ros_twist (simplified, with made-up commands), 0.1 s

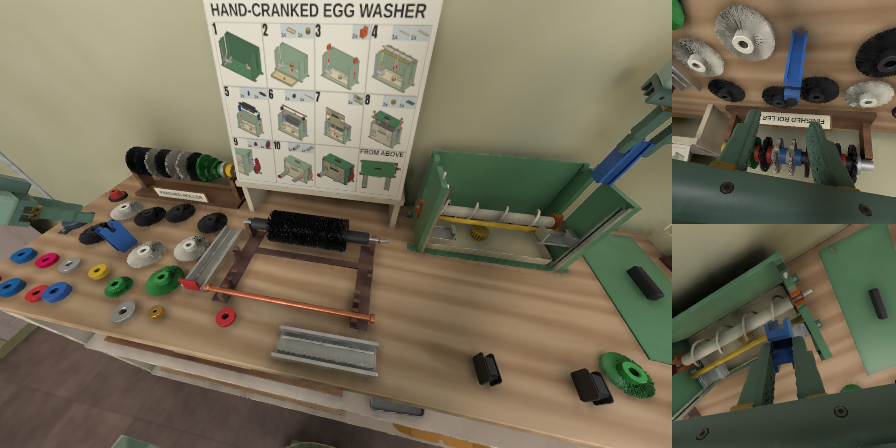R 640 -407 285, 23 -3 -97, -27 -96 -3, 18. L 443 619 135, 60 -22 -77, 34 94 0, 45. Base. Head 11 45. Camera 200 15 455, 69 13 -71, 19 -98 0

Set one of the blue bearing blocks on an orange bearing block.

right_twist: {linear: {x: 0.070, y: -0.076, z: 0.036}, angular: {x: -0.06, y: -0.05, z: 0.62}}
right_gripper: {position: 0.000}
left_twist: {linear: {x: 0.000, y: 0.000, z: 0.000}, angular: {x: 0.00, y: 0.00, z: 0.00}}
left_gripper: {position: 0.045}
cmd_vel: {linear: {x: 0.000, y: 0.000}, angular: {z: 0.00}}
head: {pan: 0.00, tilt: 0.00}
